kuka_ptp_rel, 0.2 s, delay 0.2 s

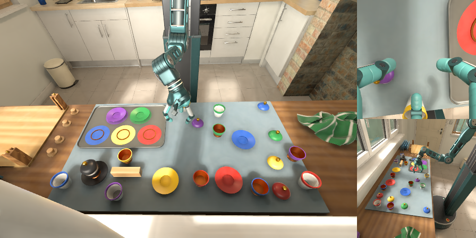R joints 12 8 96 34 -84 121, 464 -18 93, 0 0 -100, -64 -77 0, 68, tips 0 -43 152, 36 21 152, -36 21 152. Torso joints 811. Base. Camera 947 -1 628, -66 -3 -75, -1 100 -4

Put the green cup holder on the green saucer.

PTP_REL {A1 -6.50, A2 3.10, A3 -3.87, A4 -0.11, A5 0.91, A6 0.09}
GRIP(69.7)
SET_thumb({thumb_x 0.0, thumb_y -1.9, thumb_z 0.5})
SET_index({index_x 2.3, index_y 1.2, index_z 0.1})
SET_middle({middle_x -2.3, middle_y 1.2, middle_z 0.1})
